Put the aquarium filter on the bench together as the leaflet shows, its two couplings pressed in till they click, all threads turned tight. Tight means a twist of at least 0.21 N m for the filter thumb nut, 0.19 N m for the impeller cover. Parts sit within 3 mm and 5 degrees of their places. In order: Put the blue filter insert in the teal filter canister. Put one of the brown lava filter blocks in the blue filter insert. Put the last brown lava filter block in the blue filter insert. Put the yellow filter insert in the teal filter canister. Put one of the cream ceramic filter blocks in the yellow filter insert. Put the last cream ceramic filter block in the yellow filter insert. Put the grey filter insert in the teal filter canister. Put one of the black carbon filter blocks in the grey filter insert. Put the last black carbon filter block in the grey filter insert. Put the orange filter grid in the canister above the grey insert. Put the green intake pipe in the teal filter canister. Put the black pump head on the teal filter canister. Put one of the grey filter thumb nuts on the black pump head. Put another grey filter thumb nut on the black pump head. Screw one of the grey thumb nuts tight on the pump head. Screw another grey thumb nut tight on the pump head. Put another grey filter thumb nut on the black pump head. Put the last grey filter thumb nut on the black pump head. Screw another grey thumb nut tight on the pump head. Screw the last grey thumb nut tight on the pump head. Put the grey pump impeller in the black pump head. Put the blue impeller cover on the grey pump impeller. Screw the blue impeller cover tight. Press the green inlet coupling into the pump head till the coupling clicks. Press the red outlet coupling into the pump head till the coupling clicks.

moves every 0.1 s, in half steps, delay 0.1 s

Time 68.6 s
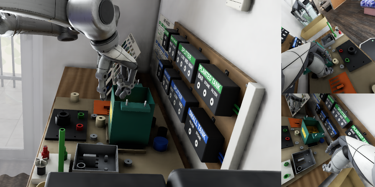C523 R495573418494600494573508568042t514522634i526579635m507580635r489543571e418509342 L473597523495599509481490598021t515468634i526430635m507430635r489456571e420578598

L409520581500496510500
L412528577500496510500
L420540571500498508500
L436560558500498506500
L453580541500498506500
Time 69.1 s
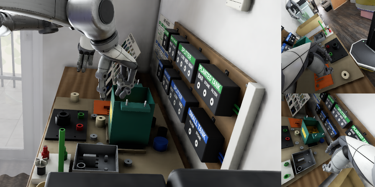C523 R495573418494600494573508568042t514522634i526579635m507580635r489543571e418509342 L450605543490599508478490597021t515468634i526430635m507430635r489456571e391578616

L473590523
L488588510
L496574502
L496556500
L496530500
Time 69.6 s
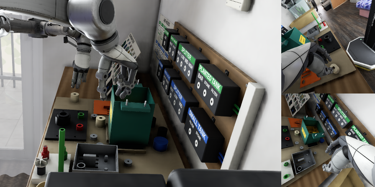C523 R495573418494600494573509568042t514522634i526579635m507580635r489543571e418509342 L445628548487599507478490597021t515468634i526430635m507430635r489456571e378586618

hold
L498498498
hold
hold
hold
hold
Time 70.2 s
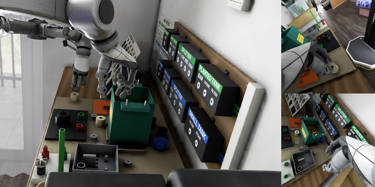C523 R495573418494600494573509568042t514522634i526579635m507580635r489543571e418509342 L445630548487599508478489597021t515468634i526430635m507430635r489456571e377588618

L500500498
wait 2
L498498500
hold
L498502500t499504500i500496500m500497500
L498512500t499507500i500493501m500493501
L498520500t498510499i500490500m500490500
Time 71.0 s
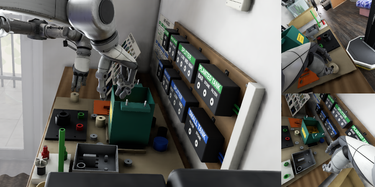C523 R495573418494600494573509568042t514522634i526579635m507580635r489543571e418509342 L445631548487599508478489597023t515469634i526429635m507429635r489456571e378588618

L498520500t498510500i500490500m500490500
L496520500m500493500
L498520500
L498520500
L498520500
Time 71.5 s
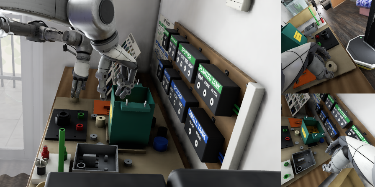C523 R495573418494600494573509568042t514522634i526579635m507580635r489543571e418509342 L445637548487599508478489597048t513481634i526417635m507417635r489456571e377591617

L498516500
hold
hold
hold
Lt501494500i500503500m500504500
Lt501492500i500505500m500505500
